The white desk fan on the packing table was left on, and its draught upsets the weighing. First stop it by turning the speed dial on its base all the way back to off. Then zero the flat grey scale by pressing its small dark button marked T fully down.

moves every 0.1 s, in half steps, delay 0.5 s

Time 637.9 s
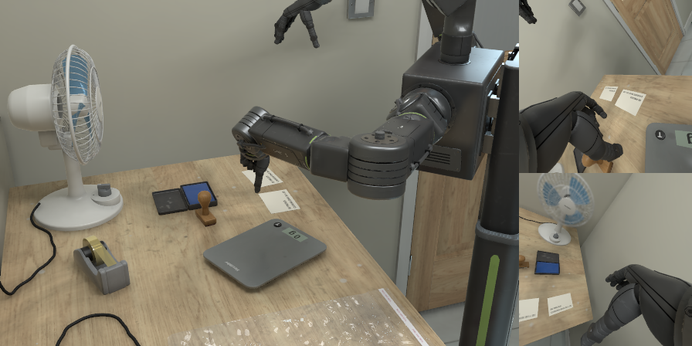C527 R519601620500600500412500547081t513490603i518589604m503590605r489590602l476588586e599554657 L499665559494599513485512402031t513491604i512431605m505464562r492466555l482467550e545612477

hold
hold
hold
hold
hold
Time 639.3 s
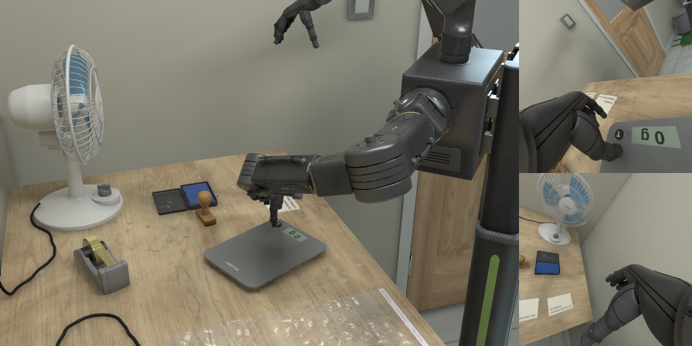C527 R519601620500600500412500547081t513490603i518589604m503590605r489590602l476588586e599554657 L505680556504599516477517404031t513491605i512430605m505464562r492466555l482467550e543614478

Lt486473481i504492492m501474485l488452491
Lt493492494i500501500m500495495r500488491l496483491
Lt497505505i495519515m500518510r501505503l499497497
Lt494518511i491546524m499557512r502541513l502516509
Lt485529511i494567517m501579484r505574494l510549505
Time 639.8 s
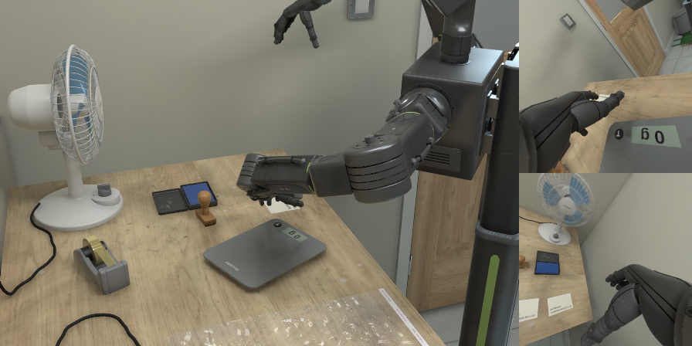C527 R519601620500600500412500547081t513490603i518589604m503590605r489590602l476588586e599554657 L505680556504599516477517404029t559424569i521383585m503382596r486396596l469420587e543615478

Lt475536501i498558505m502562461r505567466l515561484
Lt476531494m502527462r502536456l511544467
Li501512498m501505482r501509472l508515469
Lt493508498m500501494
Lt498502499i500502500
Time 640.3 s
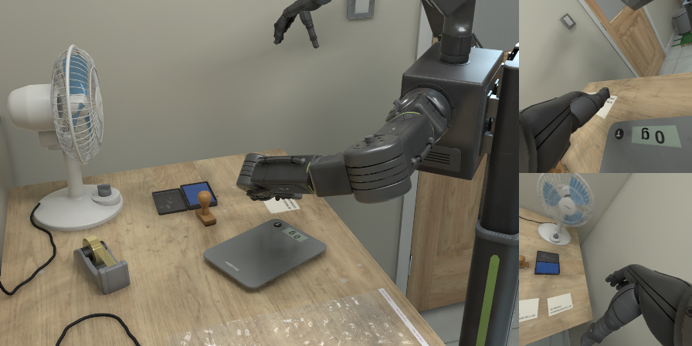C527 R519601620500600500412500547081t513490603i518589604m503590605r489590602l476588586e599554657 L505680556504599516477517404000t543431574i514426608m503436601r489430600l470424587e543615478

L504500502t498502499m500500499l500500498
L504506502
L503510503
L501512503
L502514501
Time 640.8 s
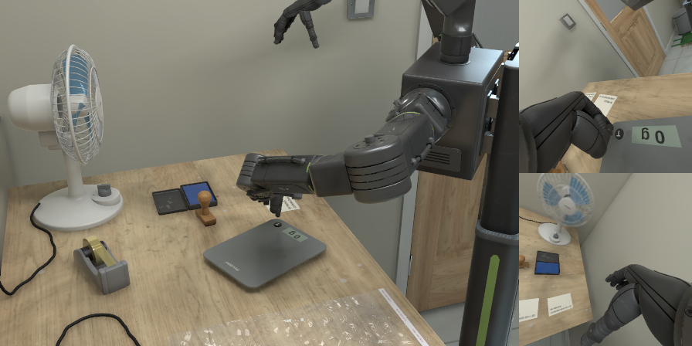C527 R519601620500600500412500547081t513490603i518589604m503590605r489590602l476588586e599554657 L505680556504599516477517404000t519461569i514458605m505464563r491466556l481467551e543615478

L502514501
L504514502
L502512501
L502512501
L502512501
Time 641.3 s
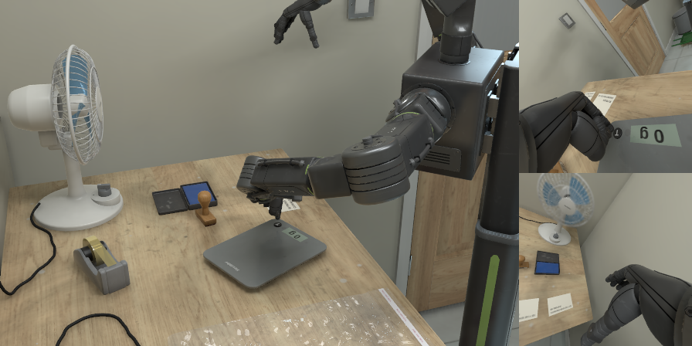C527 R519601620500600500412500547081t513490603i518589604m503590605r489590602l476588586e599554657 L505682556504599517477517404000t518463568i515461604m505463563r491466556l481467550e542615478

L502514501
L502514501
L502498501
hold
hold
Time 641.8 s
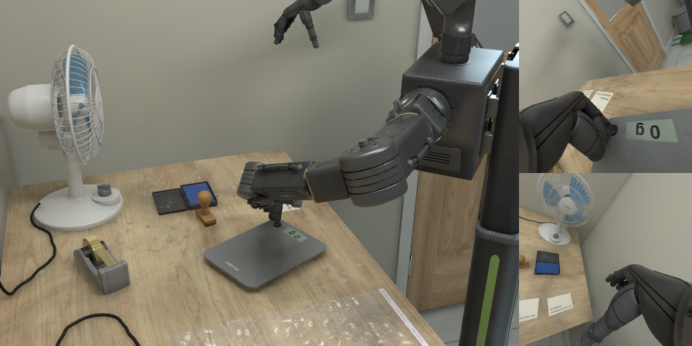C527 R519601620500600500412500547081t513490603i518589604m503590605r489590602l476588586e599554657 L505685556504599517477517404000t518463568i515461604m505463563r491466556l481467550e542616478

Li500497501
hold
Li499497501
Li499497501
L504488500
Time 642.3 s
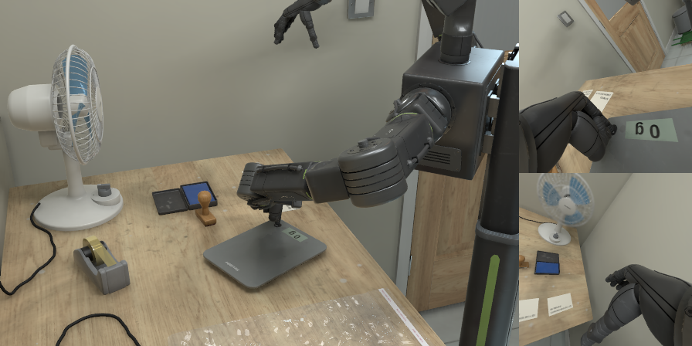C527 R518601620501600500412500547081t513490603i518589604m503590605r489590602l476588586e599554657 L505685556504599517477517404000t518463568i515461604m505463563r491466556l481467550e541617478

L503466499
L504434502
L504402502i500501500
L504388502
L504390500
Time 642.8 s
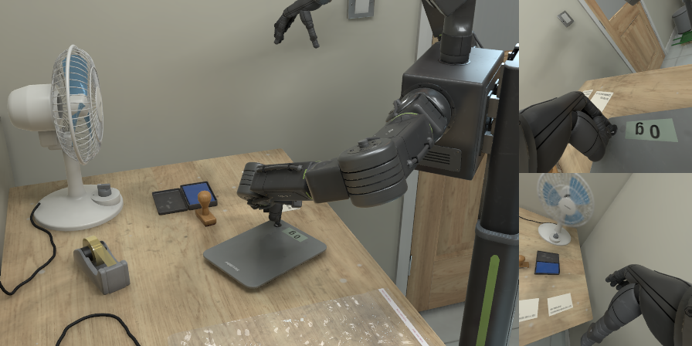C527 R519601620500600500412500547081t513490603i518589604m503590605r489590602l476588586e599554657 L505685556504599516477517404000t518463568i514460605m505463563r491466556l481467550e542616478

L504410502i500501500
L504434502
L502460501
hold
hold
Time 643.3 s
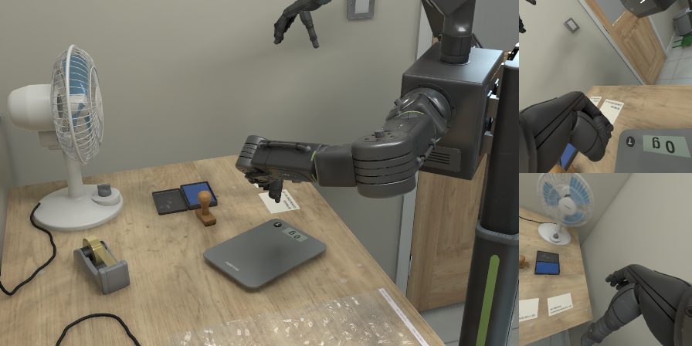C527 R519601620500600500412500547081t513490603i518589604m503590605r489590602l476588586e599554657 L505667556503599516477517404000t518463568i514459605m505463563r491466556l481467550e547611477

hold
hold
Lt500499502i499496501m500500501
Lt499502517i499483504m500499511r500501505l500501501
Lt497518533i500466503m499490528r499498524l501502514
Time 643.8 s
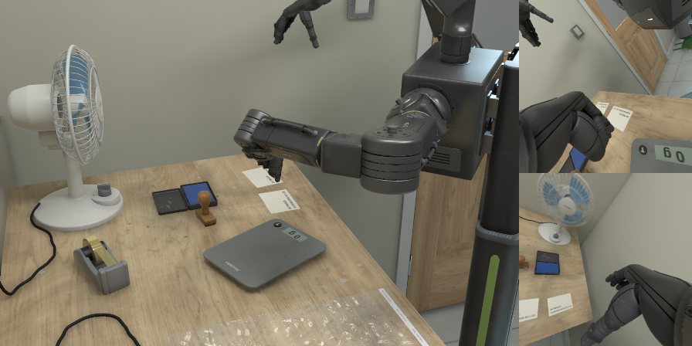C527 R519601620500600500412500547081t513490603i518589604m503590605r489590602l476588586e599554657 L505658556504599516477517404000t518463568i515461604m505463563r491466556l481467550e548610476

Lt496538533i502462501m498464539r498474543l499489534
Lt497541518i503468497m499455529r499450539l496460537
Lt498529504i503479496m500463513r499452520l495448521
Lt499515498i502489497m500478501r499468503l497458501
Lr500486498l499482495
Lt500503499m500495499l500492496
Lm500498500
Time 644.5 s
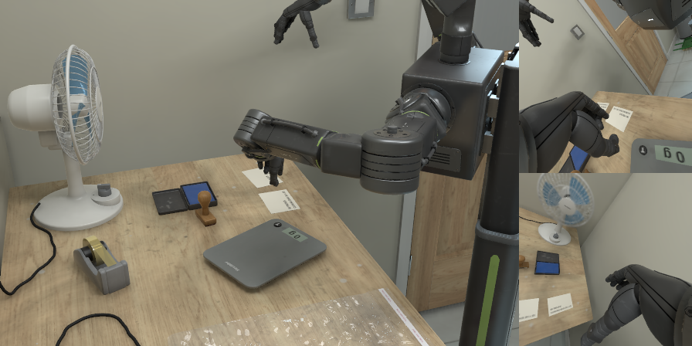C527 R519601620500600500412500547081t513490603i518589604m503590605r489590602l476588586e599554657 L505658556504599516477517404055t514495605i516422607m503433604r490443600l480456586e548610476

Lr500499500
hold
hold
hold
hold
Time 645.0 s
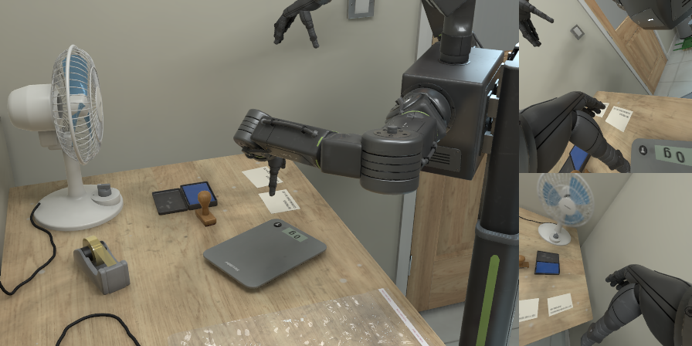C527 R519601620500600500412500547081t513490603i518589604m503590605r489590602l476588586e599554657 L505658556504599516477517404081t513510603i517411604m503411605r490411602l476413586e548610476

hold
hold
hold
hold
hold
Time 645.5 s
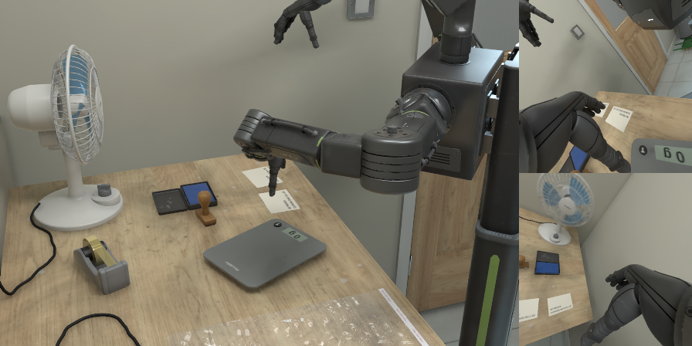C527 R519601620500600500412500547081t513490603i518589604m503590605r489590602l476588586e599554657 L505658556504599516477517404081t513511603i517411604m503410605r490410602l476412586e548610476

hold
